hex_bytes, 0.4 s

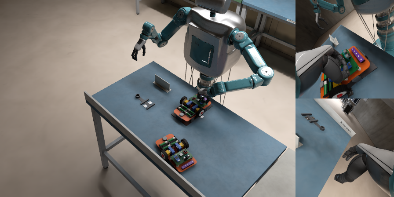R -65 1262 1762, 0 100 0, -74 0 -67, 62, tips 15 8 124, 24 85 125, 6 86 125. L 354 1322 1346, -1 100 0, 68 1 -73, 0, tips 18 -39 107, 19 -52 108, 6 -43 74. Base. Camera 1389, 0 69 72, 100 0 0

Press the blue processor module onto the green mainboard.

8008008008008008005998008008008008008008008008007FF80088C800800800FFF80B7DF7EA80E82E7E28018007DE800800800
